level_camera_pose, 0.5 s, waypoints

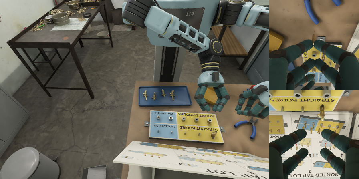R 253 451 307, -7 57 -82, 100 0 -9, 23, tips 19 -20 131, 19 19 131, -19 18 131, -19 -18 131. L 368 458 293, -25 97 5, -11 2 -99, 0, tips 18 6 131, 19 -9 131, -19 -5 131, -19 7 131. Base. Camera 567, -4 74 67, 100 6 0
R563613327493557418600500491023t500500500i500500500m500500500r500500500 L592614323475597505489502401000t500500500i500500500m500500500r500500500 B500500500

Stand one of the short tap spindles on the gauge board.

R545613365504575434600500506010t500504499i500495499m500495499r500505498 L574617325475597505489502401000t500495498i499507497m500506498r500494498
